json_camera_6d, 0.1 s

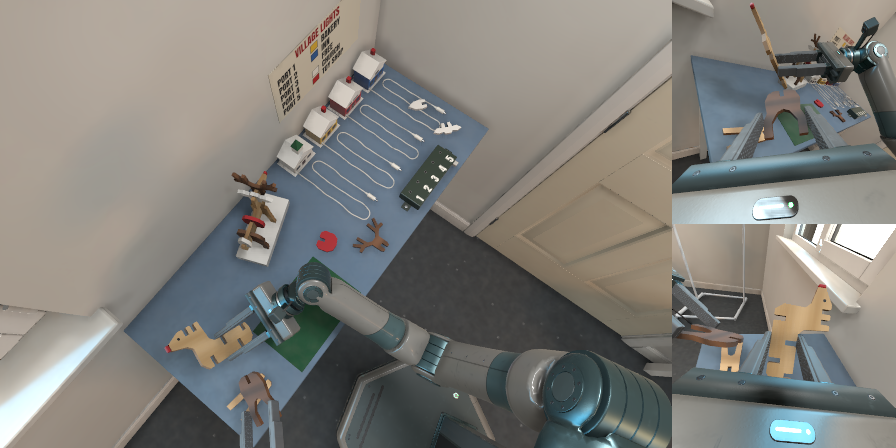R -246 273 916, -77 57 28, -56 -82 13, 47. L -170 419 900, -16 -78 60, 76 -48 -43, 77. Base. Camera 1119, 1 -30 -95
{"right": {"position": [-0.246, 0.273, 0.916], "rotation": [-0.299, 0.058, -0.952, -0.563, -0.816, 0.127], "gripper": 0.047}, "left": {"position": [-0.170, 0.419, 0.900], "rotation": [-0.630, -0.388, -0.672, 0.761, -0.483, -0.434], "gripper": 0.077}, "base": [0.000, 0.000, 0.000]}

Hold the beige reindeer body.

{"right": {"position": [-0.243, 0.275, 0.911], "rotation": [-0.266, 0.024, -0.964, -0.544, -0.829, 0.129], "gripper": 0.037}, "left": {"position": [-0.162, 0.401, 0.914], "rotation": [-0.725, -0.267, -0.635, 0.668, -0.497, -0.554], "gripper": 0.067}, "base": [0.000, 0.000, 0.000]}
